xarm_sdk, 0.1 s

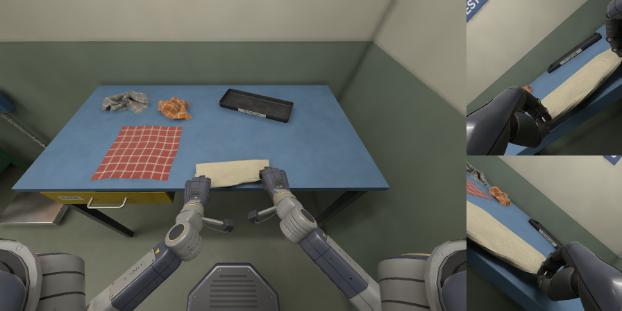R 437 -112 891, 50 9 -86, 85 14 50, 0, tips 16 46 122, 21 59 125, 4 56 123, -13 54 122, -28 55 109. L 404 94 891, 50 -1 -87, -87 2 -50, 0, tips 15 -44 122, 21 -56 125, 4 -53 124, -12 -50 122, -28 -53 110. Base. Head 0 52. Camera 107 0 1463, 61 0 -79, 0 -100 0
right.set_servo_cartesian([436.8, -111.7, 891.0, 149.8, -0.2, 99.6])
right.set_gripper_position(0)
right.move_thumb(15.7, 46.3, 121.6)
right.move_index(20.6, 58.6, 125.1)
right.move_middle(3.7, 55.6, 123.4)
right.move_ring(-12.5, 53.6, 121.7)
right.move_little(-27.5, 55.2, 109.3)
left.set_servo_cartesian([403.9, 94.2, 890.6, -150.2, 0.1, -91.4])
left.set_gripper_position(0)
left.move_thumb(14.7, -43.9, 121.6)
left.move_index(20.7, -56.0, 125.2)
left.move_middle(3.5, -53.1, 123.9)
left.move_ring(-12.4, -50.3, 121.5)
left.move_little(-27.9, -52.6, 109.6)
base.move(0.0, 0.0, 0.0)
head.move(0.0, 52.0)

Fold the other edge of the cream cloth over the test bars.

right.set_servo_cartesian([432.5, -112.5, 887.4, 149.9, -0.2, 99.6])
right.move_thumb(16.8, 55.2, 117.7)
right.move_index(20.2, 49.9, 121.9)
right.move_middle(3.8, 55.4, 123.9)
left.set_servo_cartesian([400.8, 94.1, 886.4, -150.2, 0.2, -91.4])
left.move_thumb(17.3, -56.4, 116.4)
left.move_index(20.0, -44.8, 121.0)
left.move_middle(3.9, -51.0, 122.7)
left.move_ring(-12.5, -50.7, 121.5)
left.move_little(-27.8, -53.0, 109.6)
base.move(0.0, 0.1, 0.0)
